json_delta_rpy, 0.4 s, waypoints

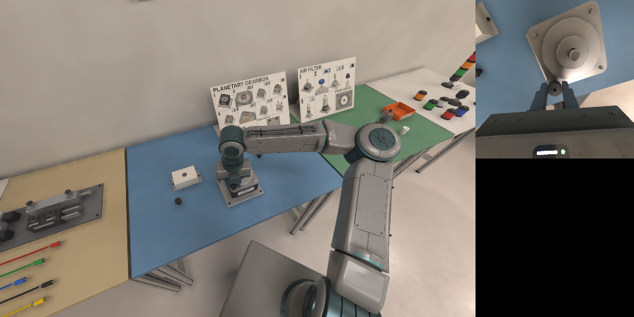R 300 350 123, 1 0 -100, 56 -83 0, 26. Base. Head 26 50. Camera -7 183 690, 58 28 -77, 44 -90 0

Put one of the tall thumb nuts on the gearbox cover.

{"arm": {"position": {"x": 0.0, "y": -0.1, "z": -1.2}, "rotation": {"roll": 0.6, "pitch": -0.1, "yaw": -57.7}, "grip": 0.00}, "base": {"forward": -0.1, "left": 0.0, "turn_left": 0.0}}
